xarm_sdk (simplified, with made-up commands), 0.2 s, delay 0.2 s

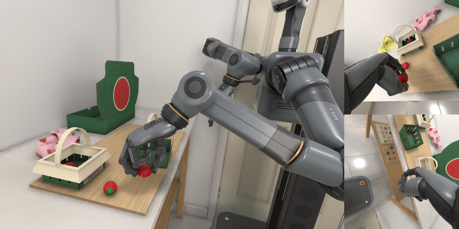R 251 114 950, -19 -43 -88, 77 49 -40, 0, tips 35 77 94, 30 110 120, 6 40 65, -13 37 59. L 401 516 899, 1 0 -100, -89 -46 -1, 28, tips 16 -24 123, 26 -69 125, 6 -68 124, -13 -41 58. Base. Camera 228 859 1141, 30 -92 -27, -94 -33 7
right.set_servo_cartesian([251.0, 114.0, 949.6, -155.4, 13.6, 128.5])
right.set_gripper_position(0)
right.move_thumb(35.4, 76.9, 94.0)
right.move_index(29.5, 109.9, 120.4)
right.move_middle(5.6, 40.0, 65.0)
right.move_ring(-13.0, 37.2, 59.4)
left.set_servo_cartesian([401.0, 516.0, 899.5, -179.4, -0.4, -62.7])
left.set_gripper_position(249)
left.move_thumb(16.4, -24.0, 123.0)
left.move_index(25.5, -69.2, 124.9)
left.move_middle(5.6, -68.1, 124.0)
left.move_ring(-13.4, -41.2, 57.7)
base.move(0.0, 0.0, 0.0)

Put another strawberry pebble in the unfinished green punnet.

right.set_servo_cartesian([251.1, 113.9, 949.5, -155.4, 13.6, 128.5])
right.move_thumb(35.5, 76.9, 94.0)
right.move_index(29.3, 110.0, 120.3)
right.move_middle(5.6, 39.6, 65.4)
right.move_ring(-12.8, 37.2, 59.3)
left.set_servo_cartesian([421.5, 442.3, 927.3, -179.7, -5.7, -62.7])
left.set_gripper_position(114)
left.move_thumb(18.7, -36.0, 121.0)
left.move_index(24.6, -63.0, 123.6)
left.move_middle(5.6, -63.1, 123.0)
left.move_ring(-13.4, -42.5, 56.4)
